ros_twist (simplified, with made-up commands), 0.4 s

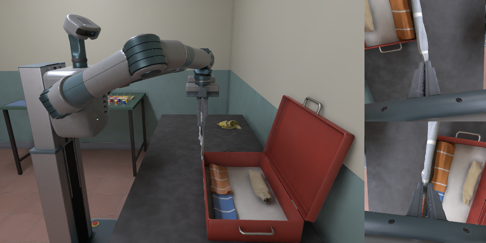R 595 -106 290, 0 3 -100, 100 0 0, 10. L 595 100 290, 0 -2 -100, -100 0 0, 3. Base. Camera 572 -1101 625, -6 95 -31, 100 6 -1

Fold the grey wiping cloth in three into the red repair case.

right_twist: {linear: {x: 0.001, y: -0.001, z: -0.001}, angular: {x: 0.00, y: 0.00, z: 0.00}}
right_gripper: {position: 0.007}
left_twist: {linear: {x: 0.001, y: -0.001, z: 0.000}, angular: {x: 0.00, y: 0.00, z: 0.00}}
left_gripper: {position: 0.000}
cmd_vel: {linear: {x: -0.029, y: -0.296}, angular: {z: -0.003}}
